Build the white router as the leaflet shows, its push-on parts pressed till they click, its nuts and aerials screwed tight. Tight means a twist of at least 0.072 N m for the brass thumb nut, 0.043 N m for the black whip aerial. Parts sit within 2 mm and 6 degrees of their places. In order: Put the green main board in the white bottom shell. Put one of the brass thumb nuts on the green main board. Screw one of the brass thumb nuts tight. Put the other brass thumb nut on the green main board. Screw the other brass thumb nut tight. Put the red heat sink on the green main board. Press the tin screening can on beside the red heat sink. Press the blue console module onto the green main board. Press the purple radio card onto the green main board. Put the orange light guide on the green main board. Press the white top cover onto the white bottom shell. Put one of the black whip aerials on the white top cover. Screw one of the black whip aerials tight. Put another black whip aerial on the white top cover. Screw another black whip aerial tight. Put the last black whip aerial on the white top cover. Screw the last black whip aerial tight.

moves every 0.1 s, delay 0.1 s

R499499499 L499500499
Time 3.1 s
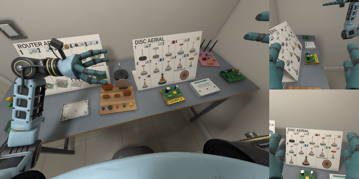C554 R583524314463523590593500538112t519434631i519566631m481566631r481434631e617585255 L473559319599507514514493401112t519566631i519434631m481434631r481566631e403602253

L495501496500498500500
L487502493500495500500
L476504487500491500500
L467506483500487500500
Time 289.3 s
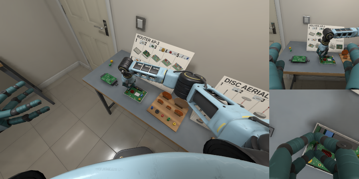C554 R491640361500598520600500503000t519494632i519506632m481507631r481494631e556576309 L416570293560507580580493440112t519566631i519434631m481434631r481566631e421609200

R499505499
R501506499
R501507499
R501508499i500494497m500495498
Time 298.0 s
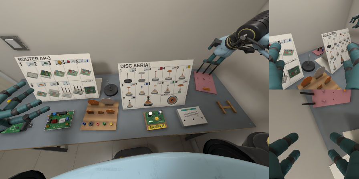C554 R606583361516583553455554429054t519465631i519535631m481535631r481464631e625550262 L416570294560507580580493440112t519566631i519434631m481434631r481566631e421610200

R553569501490554532500
R552569501489556530500
R551570501489556527500
R548571500489553523500
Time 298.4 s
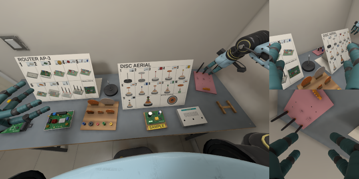C554 R622605361511593536409524465054t519465631i519535631m481535631r481464631e624554266 L416570294560507580580493440112t519566631i519434631m481434631r481566631e421610200

R544570500489549518500
R535565499491540513500
R524558499492531509500
R514546499495519505500
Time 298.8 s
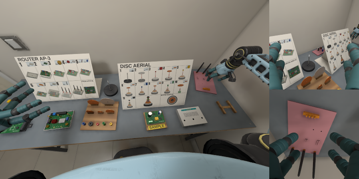C554 R635626361505598521401502512054t519465631i519535631m481535631r481464631e618563276 L416570294560507580580493440112t519566631i519434631m481434631r481566631e420610200

R506533499497511502500
R501520499
hold
hold
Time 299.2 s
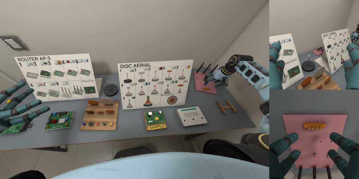C554 R638637361504599516403500525054t519465631i519535631m481535631r481464631e616567279 L416570293560507580580493440112t519566631i519434631m481434631r481566631e421610199

R499500499
hold
hold
R499509500501500500500
R498518500501501500500
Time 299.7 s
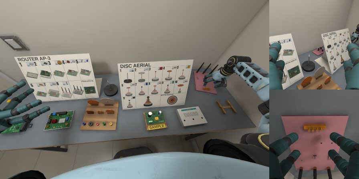C554 R638637361504599516403500525054t519465631i519535631m481535631r481464631e615568279 L416570294560507580580493440112t519566631i519434631m481434631r481566631e421610200

R498525500
R499524499
R499516499
Rt500505500i500495500m500495500r500505500
